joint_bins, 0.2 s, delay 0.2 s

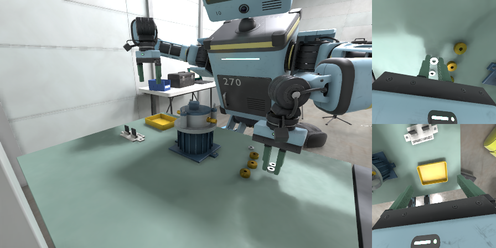R joints 142 62 -97 118 -74 97 -124, 429 -296 222, 0 0 -100, 0 -100 0, 110. L joints 112 54 -95 112 82 -82 59, 468 258 31, 0 0 -100, 0 -100 0, 19. Torso joints 384. Base. Camera 915 335 311, -71 -61 -36, -65 76 -1

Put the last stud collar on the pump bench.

128 128 128 128 128 128 128 255 126 128 127 127 126 130 128 30 128 128 128 128
